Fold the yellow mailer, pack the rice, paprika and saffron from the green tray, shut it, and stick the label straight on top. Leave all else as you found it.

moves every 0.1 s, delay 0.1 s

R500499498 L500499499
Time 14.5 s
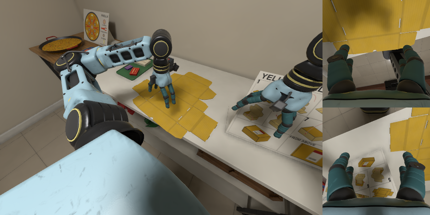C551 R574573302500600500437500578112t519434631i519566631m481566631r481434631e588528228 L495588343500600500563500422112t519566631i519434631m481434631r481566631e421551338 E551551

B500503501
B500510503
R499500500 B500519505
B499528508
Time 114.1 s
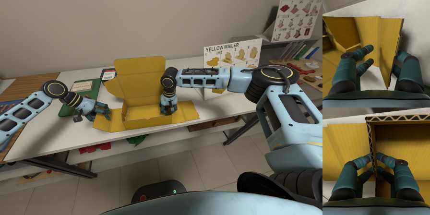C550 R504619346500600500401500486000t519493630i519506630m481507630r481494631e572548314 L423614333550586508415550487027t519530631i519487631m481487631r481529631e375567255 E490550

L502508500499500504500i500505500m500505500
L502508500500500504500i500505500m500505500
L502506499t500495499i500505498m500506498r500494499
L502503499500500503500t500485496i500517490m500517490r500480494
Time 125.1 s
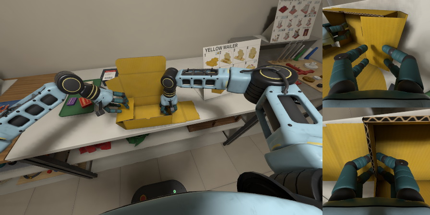C550 R504620347500600501401500486000t518493630i519505629m481507630r481494631e571549316 L447599339546584528415551488029t519520629i519474631m481474631r481528632e378567263 E490550

L507524508512493520500r500513500
R499502504 L499502504498501497500t498535503r500502500
L497502503r500489499
Lr500486499
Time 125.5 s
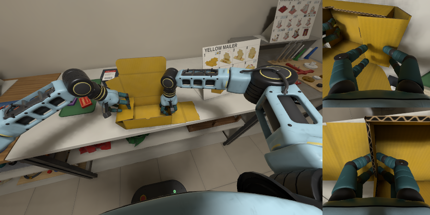C550 R504620347500600500401500486000t518493630i519505629m481507630r481494631e571549315 L447598339536588530410541486041t517531631i519474631m481474631r481538633e378564266 E490550

hold
R500502500500500500500 Lt501503500r500493499
R501502499 Lt501492502r500497499
Lt501486502
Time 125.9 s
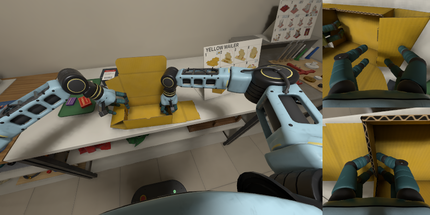C550 R504620346500600500401500486000t518493630i519505629m481507630r481494631e572548314 L448599338539587530411544486065t517556631i519474631m481474631r481527632e379564264 E490550

Lt501480502
Lt501477501
Lt501476499
Lt501478497
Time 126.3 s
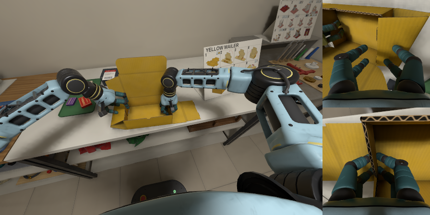C550 R504620346500600500401500486000t518493630i519505629m481507630r481494631e572549314 L447599338539587530411544487050t518540633i519474631m481474631r481526631e379564263 E490550

Lt501482497
Lt501488497
hold
hold
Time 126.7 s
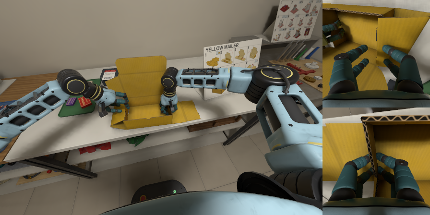C550 R504620346500600500401500486000t518493630i519505629m481507630r481494631e572548314 L448599338539587530411545487029t519519629i519474631m481474631r481526631e379564263 E490550

Lt500501500
Lt500502501i500501500m500501500r500499500
L499496499497502497500t500510502i500496500m500496500r500504500
L496489498493505492500t500512502
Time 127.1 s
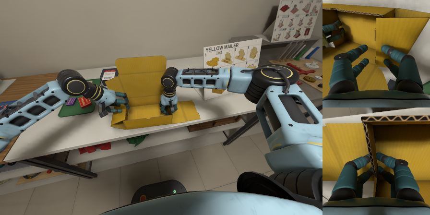C550 R504620346500600500401500486000t518493630i519505629m481507630r481494631e572548314 L448599338540587529412545487029t519520630i519474631m481474631r481526631e378564263 E490550

L493482498489508488500t500513502
L492478497487509486500t499509501
L488479496490509484500t499506500
L481483495495506481500
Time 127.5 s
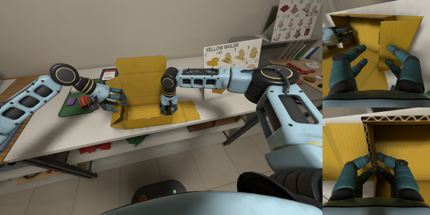C550 R504620346500600500401500486000t518493630i519505629m481507630r481494631e572548314 L445592337555582513418557488046t518533631i519470631m481471631r481530631e379564264 E490550

L473488495500503479500t500500499
L469493495503501478500t500497500
L467502495504500478500
L467512495504500478500t500497500
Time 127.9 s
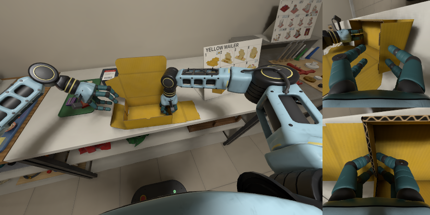C550 R504620346500600500401500486000t518493630i519505629m481507630r481494631e572548314 L436589335574566512435575491045t518532631i519470631m481470631r481530631e375567256 E490550

L469521495503500480500
L474527496503500482500t500499500
L480531496503500484500
L486533497502500486500
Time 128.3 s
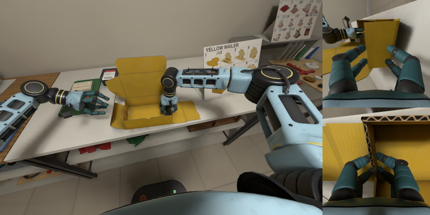C550 R504620346500600500401500486000t518493630i519505629m481507630r481494631e572548314 L428595334586549514452587494044t518530631i519470631m481470631r481530631e374571250 E490550

L492527498501500490500
L497517499
hold
hold
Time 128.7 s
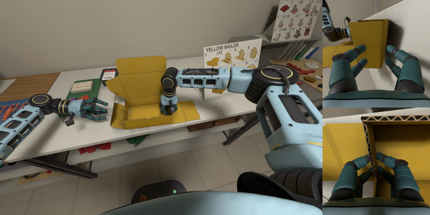C550 R504620346500600500401500486000t518493630i519505629m481507630r481494631e572548314 L425604334591538515462592495043t518530631i519470631m481470631r481530631e376576249 E490550

hold
L501501500501500500500
R501503499 L505507503501501497500
R501504499 L511514507501501493500
L516515508501501492500
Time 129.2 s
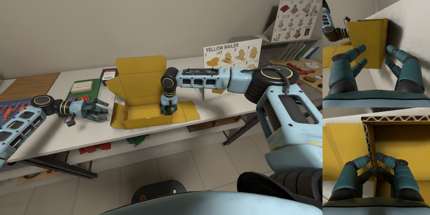C550 R504620346500600500401500486000t518493630i519505629m481507630r481494631e572549314 L425605334592537514464593496043t518530631i519470631m481470631r481530631e376577250 E490550

L519511506
L520505504500500499500e504503506
L518500503500500504500
L516496502499500510500
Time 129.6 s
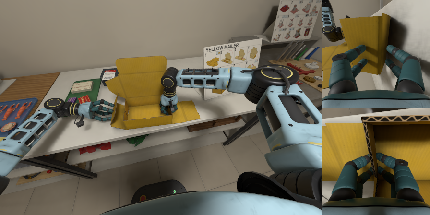C550 R504620346500600500401500486000t518493630i519505629m481507630r481494631e572549314 L432608337594532514468595497044t518530631i519470631m481470631r481530631e380580253 E490550

L514493501498499515500
L514491501497499518500
Ri501473483m501468477 L514491501497500520500
L514492502497500520500
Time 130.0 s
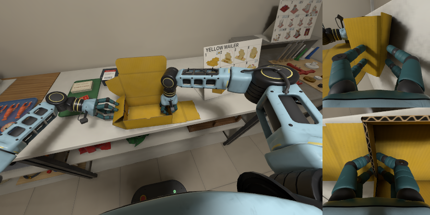C550 R504620346500600500401500486000t518493630i519505629m481507630r481494631e572549314 L436607337587547513453588494044t518530631i519470631m481470631r481530631e378577254 E490550

L514492502497500519500
L514493502498499518500
L514493501498500517500
L515494501498500515500
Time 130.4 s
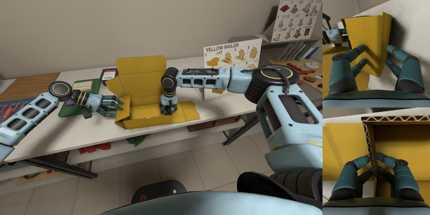C550 R504620346500600500401500486000t518493630i519505630m481507630r481494631e572549314 L441605338573567512433574492044t518530631i519470631m481470631r481530631e378572259 E490550

L515494502498500513500
L515495502498500512500
L514495502499500510500
L515496501499500509500
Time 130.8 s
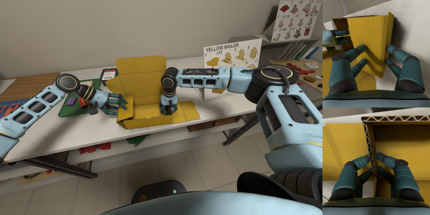C550 R504620346500600500401500486000t518493630i519505630m481507630r481494631e572549314 L445603338562578510423563490044t518531631i519470631m481470631r481531631e380569264 E490550

L514496502500500507500r500499500
L511497501500500505500
hold
Li500502500m500502500
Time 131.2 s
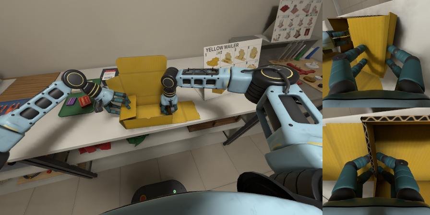C550 R504620346500600500401500486000t518493630i519505630m481507630r481494631e572549314 L448602339557582510419558490045t518532631i519470631m481470631r481532631e382568266 E490550

Lt500495500i500507499m500507499r500492499
Lt500493499i500509498m500509498r500490498
Lm500508498
Lt500493499m500506499r500490499
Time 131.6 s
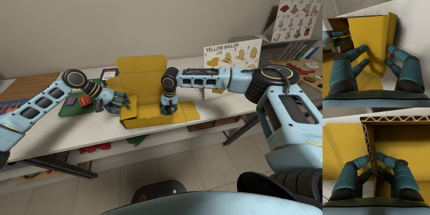C550 R505620346500600500401500486000t518493630i519505630m481507630r481494631e572549314 L448602339556582510419557490039t518530631i519474630m481476630r481530631e382568267 E490550

Li500504500m500503500r500492499
Lt500497500i500501501m500500501r500495500
Li500499501m500499501r500497500
Lt500499500i500498501m500498501r500498500
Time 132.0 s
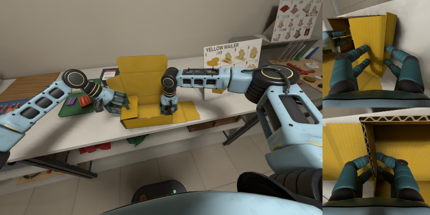C550 R505620346500600500401500486000t518493630i519505630m481507630r481494631e572549314 L448602339556582510419557490036t518528631i519476631m481477631r481528631e382568267 E490550

L503501500501499500500t500496499i500502499m500502499r500493498
L503502500502498500500t500495499i500504499m500504499r500491498
L503502500504497502500
L503502500506495505500e495495495
L504502501509494508500m500501500r500493499
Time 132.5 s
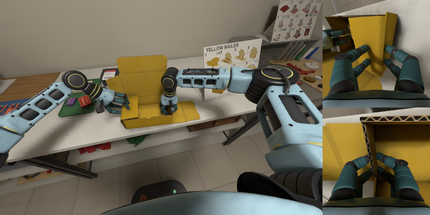C550 R505620346500600500401500486000t518493630i519505630m481507630r481494631e572549314 L449603339555583513418556489034t518527630i519477630m481480630r481527631e382568266 E490550

L504502501512492512500m500502499r500495499
L505502502514491514500
L505503503515491516500t500498500i500501500m500499500r500499500
L505505503515492517500t500499500i500499500m500497501r500501500
